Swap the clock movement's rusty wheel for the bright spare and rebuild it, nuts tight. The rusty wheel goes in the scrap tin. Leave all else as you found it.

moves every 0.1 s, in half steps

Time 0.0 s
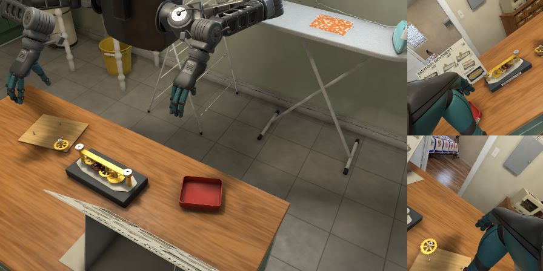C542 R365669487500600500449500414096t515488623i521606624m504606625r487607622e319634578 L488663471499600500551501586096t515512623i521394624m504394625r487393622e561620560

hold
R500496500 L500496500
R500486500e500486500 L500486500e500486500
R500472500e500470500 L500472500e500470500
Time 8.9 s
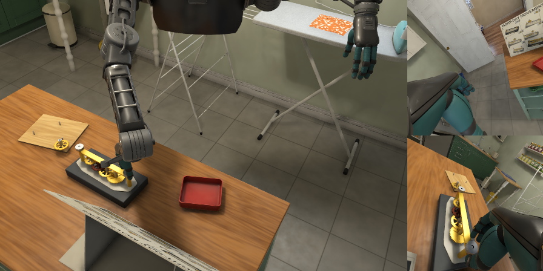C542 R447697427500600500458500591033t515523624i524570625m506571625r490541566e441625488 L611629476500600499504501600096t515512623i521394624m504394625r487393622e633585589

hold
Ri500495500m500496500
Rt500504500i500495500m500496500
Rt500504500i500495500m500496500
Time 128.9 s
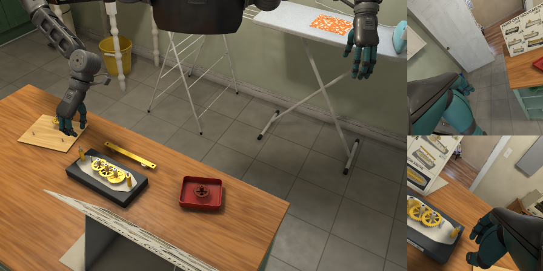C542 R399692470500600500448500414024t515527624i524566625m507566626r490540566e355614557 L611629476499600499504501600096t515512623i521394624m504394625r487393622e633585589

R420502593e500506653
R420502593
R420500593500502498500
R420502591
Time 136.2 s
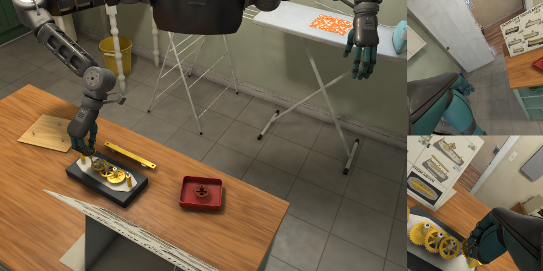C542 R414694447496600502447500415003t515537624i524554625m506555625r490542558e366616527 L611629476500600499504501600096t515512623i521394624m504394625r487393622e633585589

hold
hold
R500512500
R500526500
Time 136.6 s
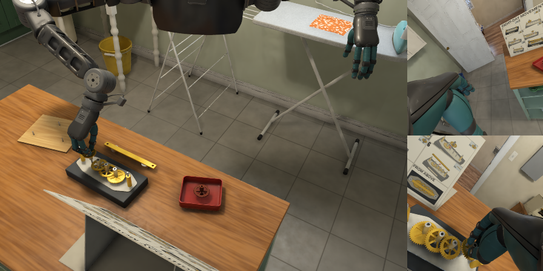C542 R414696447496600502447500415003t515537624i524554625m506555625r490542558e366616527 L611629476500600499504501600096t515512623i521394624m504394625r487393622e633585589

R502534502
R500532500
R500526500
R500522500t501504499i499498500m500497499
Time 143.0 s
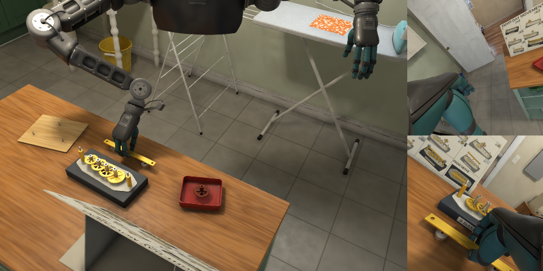C542 R441714465497600495449494414013t515532624i523560626m506560625r490543556e377628514 L611629476500600499504501600096t515512623i521394624m504394625r487393622e633585589

R500458500
R498440498
R495430493
R488426480
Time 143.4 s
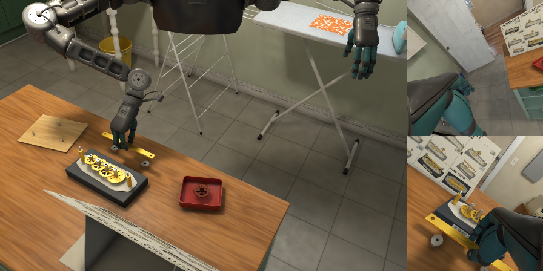C542 R440703464497600495449494414013t515532624i523560626m506560625r490543556e374623516 L611629476500600499504501600096t515512623i521394624m504394625r487393622e633585589

R478432463
R465450441
R455470426
R452486416e500482498
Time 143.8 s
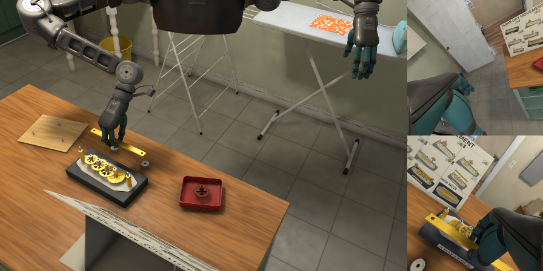C542 R434693453497600495449494414013t515532624i523560626m506560625r490543556e371618519 L611629476500600499504501600096t515512623i521394624m504394625r487393622e633585589

R452496418500502502500
R463508437
R478518463500500500500
R492516487
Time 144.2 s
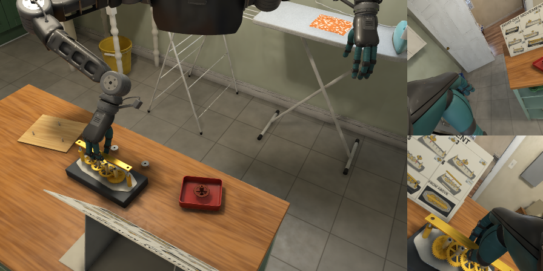C542 R426694440496600496449494414013t515532624i523560626m506560625r490543556e373617517 L611629476500600499504501600096t515512623i521394624m504394625r487393622e633585589

hold
R500500500
hold
hold
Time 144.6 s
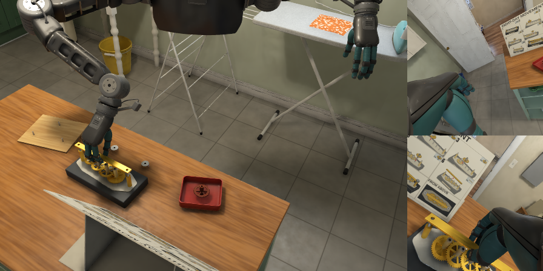C542 R426695440496600495449494414013t515532624i523560626m506560625r490543556e373617517 L611629476500600499504501600096t515512623i521394624m504394625r487393622e633585589

R500504500
R500510500
R502512500
R502510500
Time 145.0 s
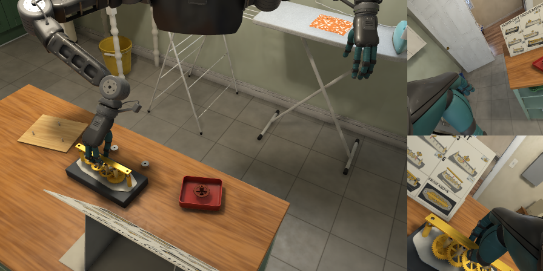C542 R426697440496600495449494414013t515532624i523560626m506560625r490543556e373618517 L611629476500600499504501600096t515512623i521394624m504394625r487393622e633585589

R500506500
hold
hold
R500506500
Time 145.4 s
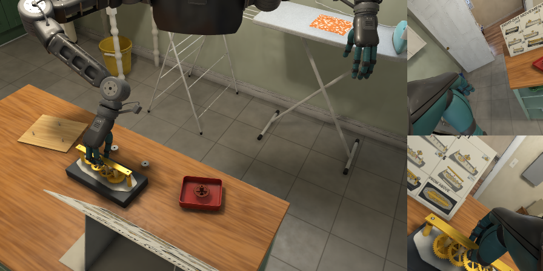C542 R426698440496600495449494414013t515532624i523560626m506560625r490543556e373618516 L611629476500600499504501600096t515512623i521394624m504394625r487393622e633585589

R500512500
R500514500
R500514498t500512497i499493498m500494498
Rt500504499i500498499m500498499
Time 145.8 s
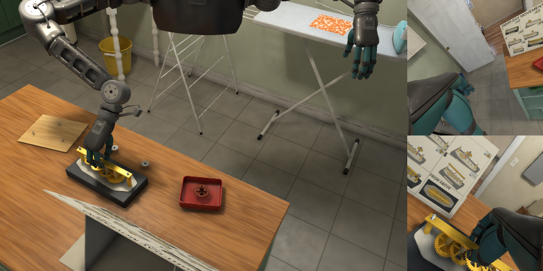C542 R426701440496600495449494414014t515531625i523560626m506560626r490543556e374620516 L611629476500600499504501600096t515512623i521394624m504394625r487393622e633585589

R500502500t500499500i500501500m500501500
Rt500497500i500504500m500504500
Rt500495500i500505500m500505500
Rt500495500i500506500m500506500r500498504
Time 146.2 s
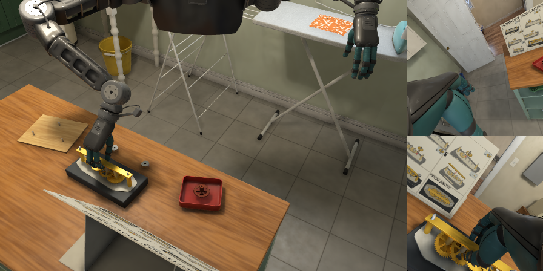C542 R426701440496600495449494414023t515527625i523565626m506565626r490543556e374620516 L611629476500600499504501600096t515512623i521394624m504394625r487393622e633585589

Rt500498500r500499505
Ri500502500r500499506
Rr500499506
hold
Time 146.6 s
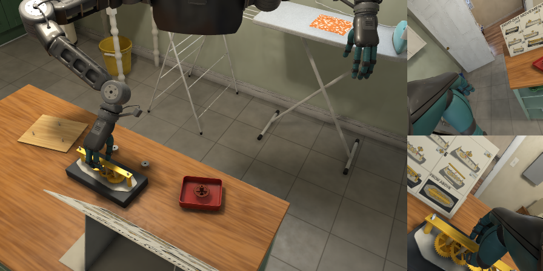C542 R426701440496600495449494414027t515526625i523568626m506568626r490541564e374620516 L611629476500600499504501600096t515512623i521394624m504394625r487393622e633585589

Rr500499503
hold
hold
R500480500
R506462503500496500500t500495500i500505500m500505500
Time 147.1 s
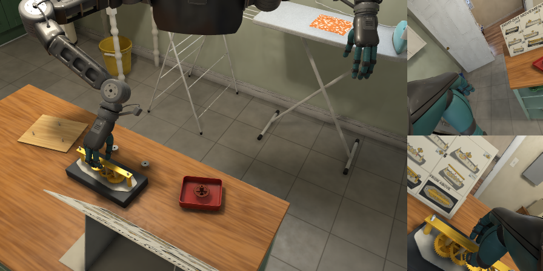C542 R426698440496600495449494414027t515526625i523568626m506568626r490540566e373619516 L611629476500600499504501600096t515512623i521394624m504394625r487393622e633585589

R532454516500484500500
R562464534502468498500
R587480547504454498500
R594496552506448499500
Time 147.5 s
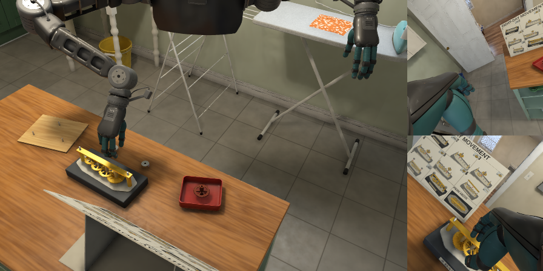C542 R440692447498600496472496404037t515521625i523572626m506573626r490540566e372616517 L611629476500600499504501600096t515512623i521394624m504394625r487393622e633585589

R593518549506450497500e514498484
R583536544506456497500e519510480
R559556531504468498500e519518480
R536566518502482498500e518530484
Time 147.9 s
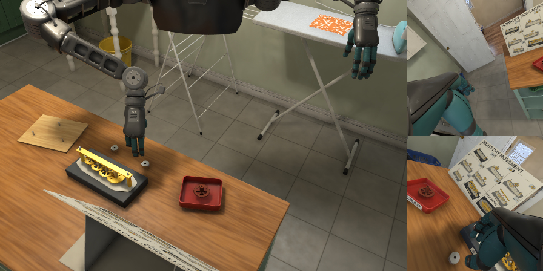C542 R455701455499600500499500400037t515521625i523572626m506573626r490540566e376618513 L611629476500600499504501600096t515512623i521394624m504394625r487393622e633585589

R515562508500492498500
R506546503
R500526500
R500508500500500500500
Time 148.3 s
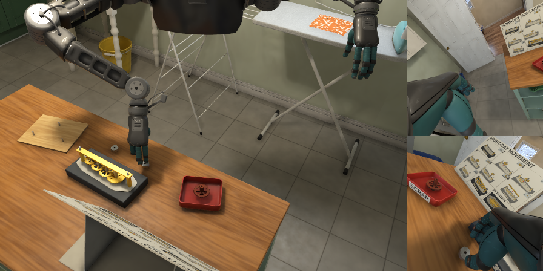C542 R456709456500600500501500400037t515521625i523572626m506573626r490540566e378623512 L611629476500600499504501600096t515512623i521394624m504394625r487393622e633585589

hold
hold
R498516500t500502500i500498500m500498500
R498532500
R498540502
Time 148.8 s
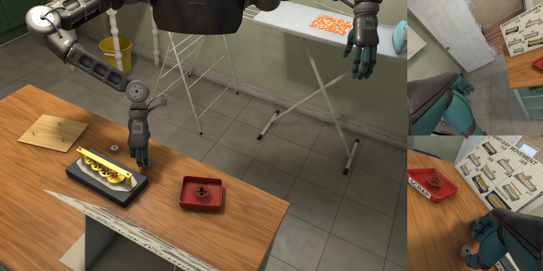C542 R456713456500600500501500400033t515523625i523571626m506571626r490540566e378625512 L611629476500600499504501600096t515512623i521394624m504394625r487393622e633585589

R500538502
R500532500
R500526500
R500514500
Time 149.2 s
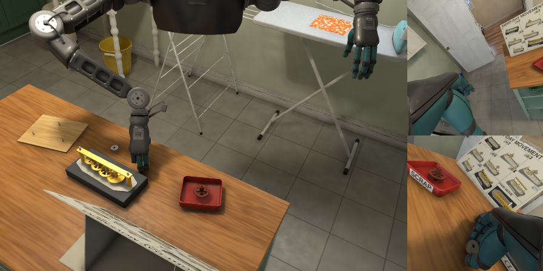C542 R455719456500600500501500400033t515523625i523571626m506571626r490540566e380628511 L611629476500600499504501600096t515512623i521394624m504394625r487393622e633585589

hold
hold
R500500500t500506500i500494500m500494500
hold
Rt500505500i500494500m500494500
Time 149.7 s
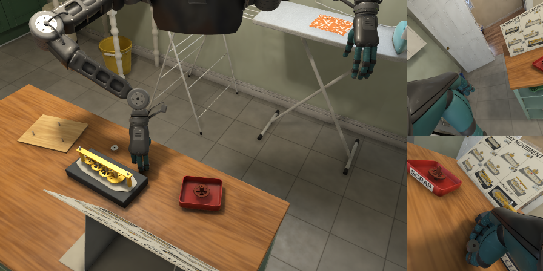C542 R456719456500600500501500400023t515528625i524565626m506566626r490540566e380628511 L611629476500600499504501600096t515512623i521394624m504394625r487393622e633585589

Ri500498499m500498499
Rt501508498i500495499m500496498r500500499
Rt501515495i499493498m500494497r500500497
R500498500t502519494i499491497m500492497
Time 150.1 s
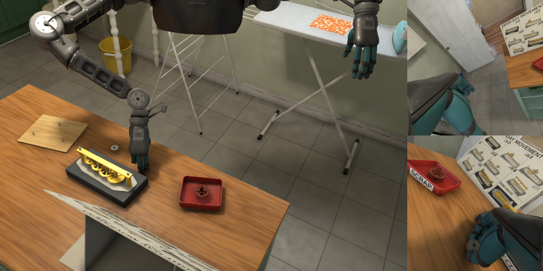C542 R456719456500600500501500400018t515531624i524564626m506564625r490540564e380628511 L611629476500600499504501600096t515512623i521394624m504394625r487393622e633585589

R500488500t501517494r500500497
R500476500i498490497m500491497r500500497
R500464498
R500460498t502516495r500500497
